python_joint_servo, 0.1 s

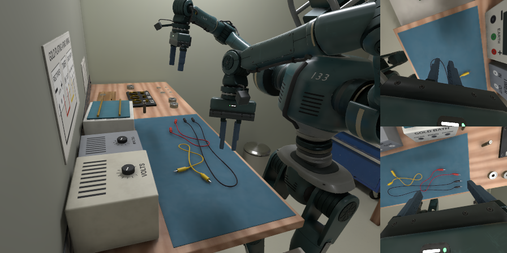R joints 147 62 -123 98 -67 101 -149, 420 -361 285, 10 0 -99, 0 -100 0, 110. L joints 131 18 -121 108 -64 76 -46, 408 87 156, 10 19 -98, 86 -51 -1, 20. Torso joints 487. Base. Camera 702 568 453, -33 -85 -41, -94 34 5
right.servo_j([2.560, 1.090, -2.139, 1.711, -1.169, 1.761, -2.600])
right.gripper.move(0.110)
left.servo_j([2.292, 0.317, -2.104, 1.883, -1.114, 1.324, -0.804])
left.gripper.move(0.020)
torso.move(0.487)
base.move(0.000, 0.000, 0.000)

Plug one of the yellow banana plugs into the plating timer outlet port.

right.servo_j([2.560, 1.089, -2.139, 1.711, -1.169, 1.760, -2.599])
left.servo_j([2.256, 0.225, -2.137, 1.827, -1.108, 1.313, -0.635])
